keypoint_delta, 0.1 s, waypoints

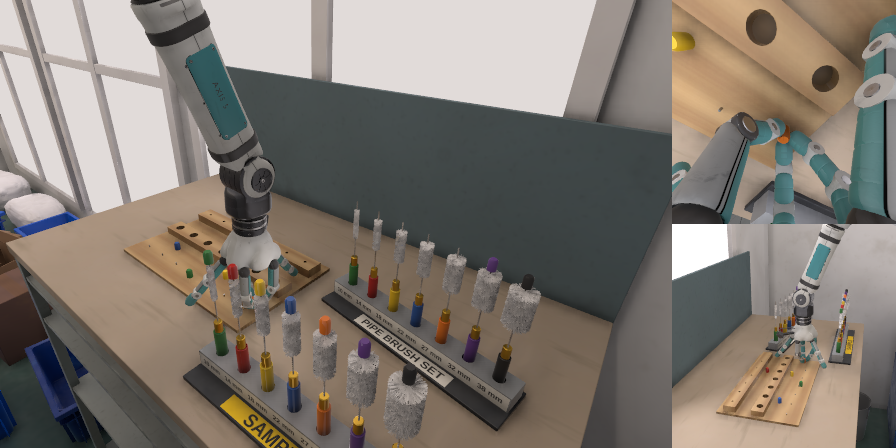R -148 489 607, -4 100 -2, 54 0 -84, 9, tips 0 -12 146, 105 -34 137, 7 10 146, -8 10 146, -106 -35 135. Base. Camera 517, 1 47 88, 100 -2 0

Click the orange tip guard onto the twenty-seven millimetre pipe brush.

R500444501506500490497499505t500506497i493503505m496495497r503496497l505502504 B500500500
